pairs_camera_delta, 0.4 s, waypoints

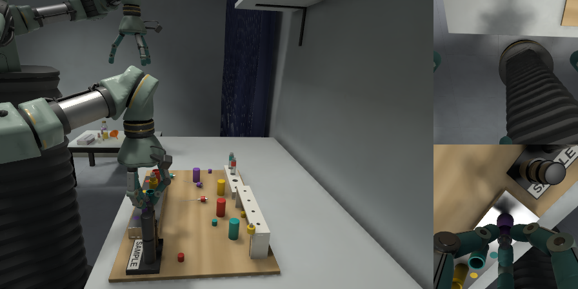R -158 121 580, -1 95 31, -96 7 -25, 15, tips 0 -16 146, 13 7 146, -13 8 147. L -303 -308 964, -4 94 33, 61 29 -74, 142, tips 0 82 147, 71 -41 147, -71 -41 147. Base. Camera 400, 4 -94 -33

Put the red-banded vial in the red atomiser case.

R: position x=+2 y=-16 z=-5 rotation rx=+0.0 ry=+0.0 rz=+0.0 grip=+11 thumb thumb_x=+0 thumb_y=-5 thumb_z=+0 index index_x=+6 index_y=+4 index_z=+0 middle middle_x=-5 middle_y=+3 middle_z=+0 | L: position x=+0 y=+0 z=+0 rotation rx=-0.1 ry=+0.0 rz=+0.0 | base forward=+0 left=+0 turn_left=+0.0
